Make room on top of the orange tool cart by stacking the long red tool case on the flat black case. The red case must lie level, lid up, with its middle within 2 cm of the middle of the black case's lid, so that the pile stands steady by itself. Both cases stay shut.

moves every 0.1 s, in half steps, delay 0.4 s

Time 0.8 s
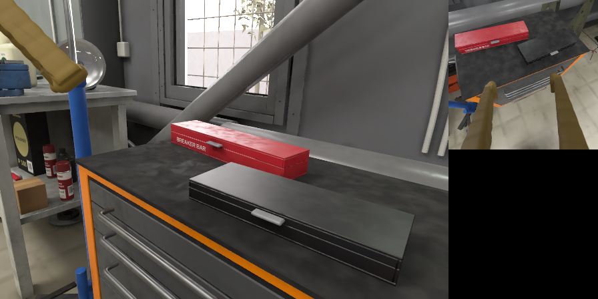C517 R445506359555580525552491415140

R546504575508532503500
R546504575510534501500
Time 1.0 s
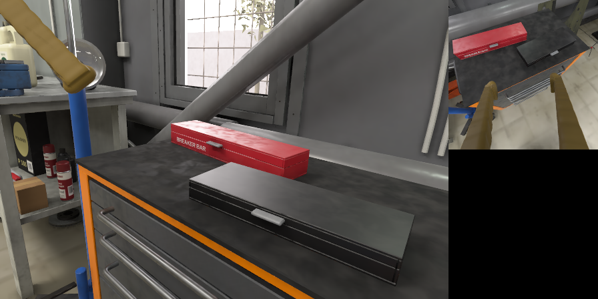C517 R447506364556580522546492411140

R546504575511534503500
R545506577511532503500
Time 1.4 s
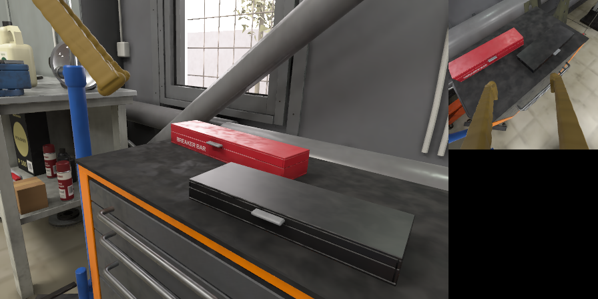C517 R457507379558580513523499403140

R546508575510532501500
R546510575510534501500
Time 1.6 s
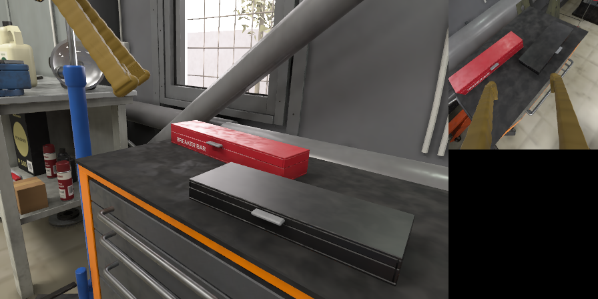C517 R462508388558581509510504401140

R545512577510534501500
R545514577510532501500
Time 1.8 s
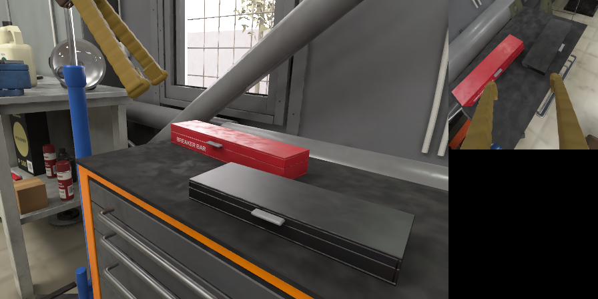C517 R467509396558582504497507400140

R545514574510532501500
R545516574510532501500
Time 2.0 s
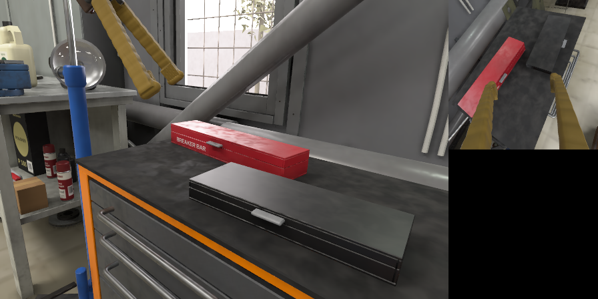C517 R473510404557582499484510402140

R544518575511532503500
R545520574510532501500
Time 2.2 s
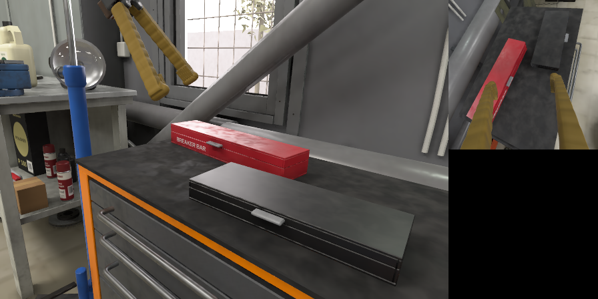C517 R478511413555583495471513405140

R544522569510530501500
R538524561508526500500
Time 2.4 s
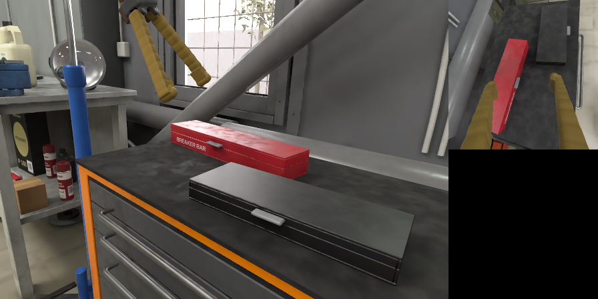C517 R483513421553584491459516410140

R530522550507522499500
R521516535506516500500
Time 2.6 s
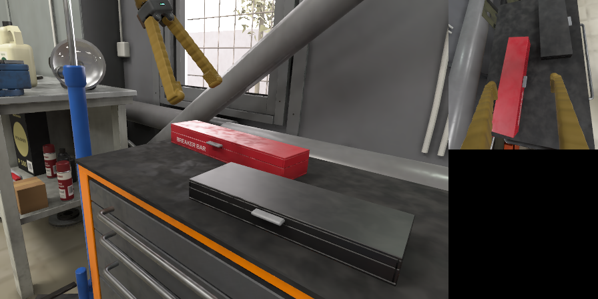C517 R487515429550586487447518417140

R515510521503510500500
R508506511501504499500
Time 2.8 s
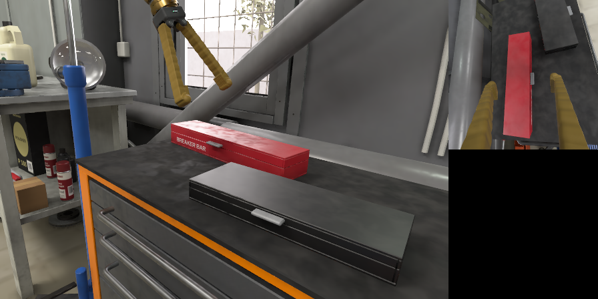C517 R492517437547587484438520425140

hold
R501498499501500499500
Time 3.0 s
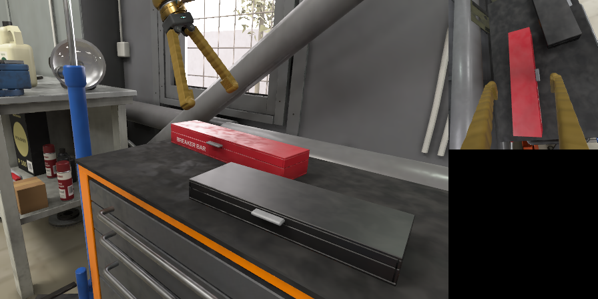C517 R495520442545588483432521430140

hold
hold
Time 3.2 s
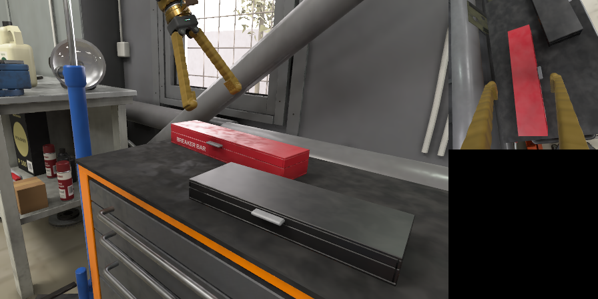C517 R496521444544588482429522433140

R500506503
R500514506499500501500
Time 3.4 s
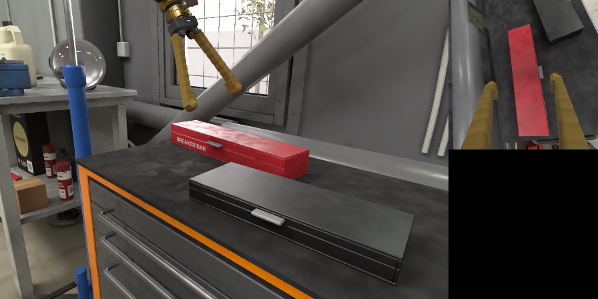C517 R496521444545588482429522433140

R503530508494500506500
R503548511491500511500
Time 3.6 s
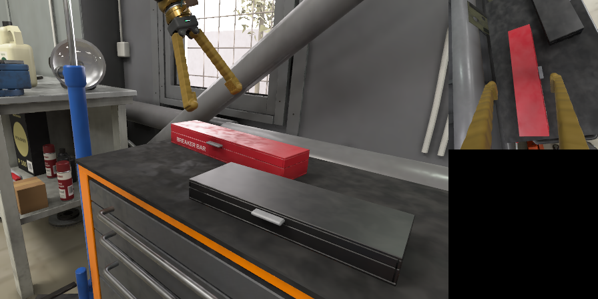C517 R496521444545588482429522433140

R504558510489498514500
R504556507487498516500
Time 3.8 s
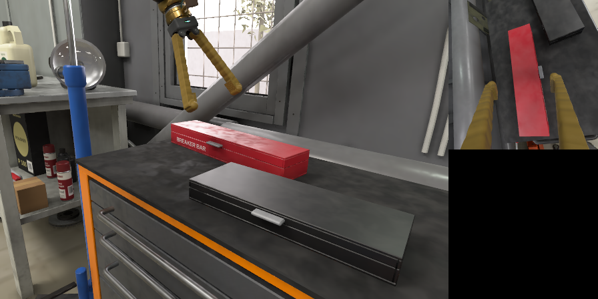C517 R496522444544588482429522433140

R504552504486500517500
R506562500487500513500
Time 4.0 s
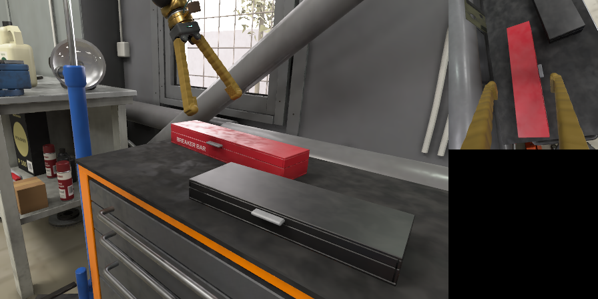C517 R497526445542589480429518432140

R507572496493500507500
R509564492496500504500
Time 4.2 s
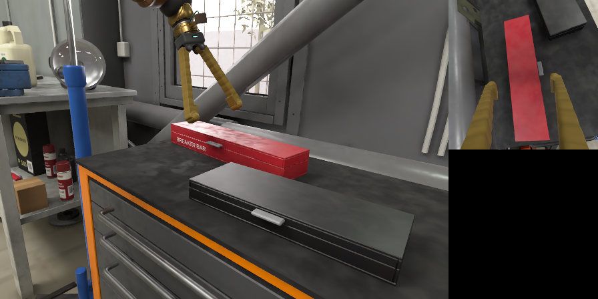C517 R497532446537590477428511431140

R509552492499500501460
R507534493500500500460
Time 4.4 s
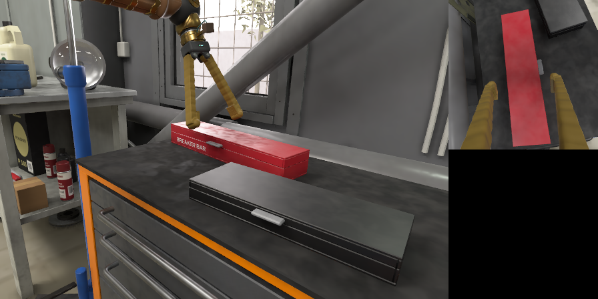C517 R498538447531591472428504431140

R506520494500500500460
R504514496500500500460
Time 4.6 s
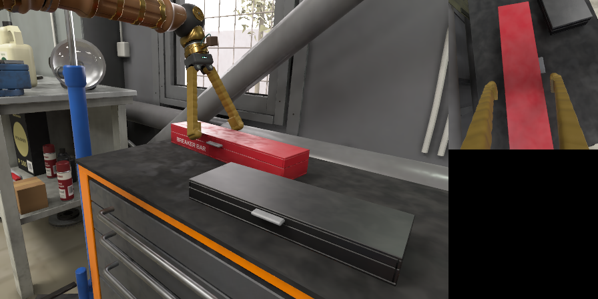C517 R499546446529591470428501431140

R501504499500500500460
R500498500500500500460
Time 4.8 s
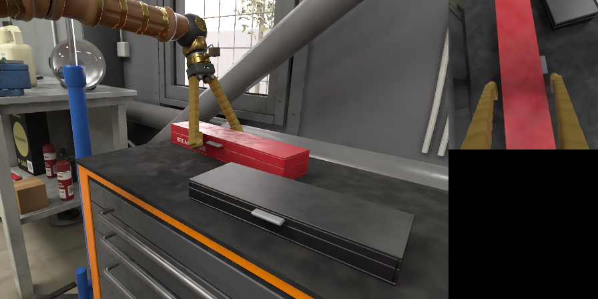C517 R499552445529591470428500431140

R500498500500500500460
R500500500501500499490
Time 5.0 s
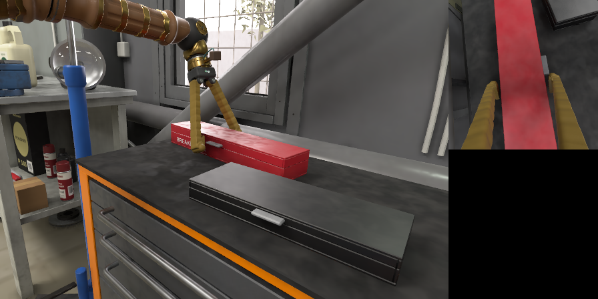C517 R500554445529591470428500431128

R500500500501500499490
R500500500500500500490
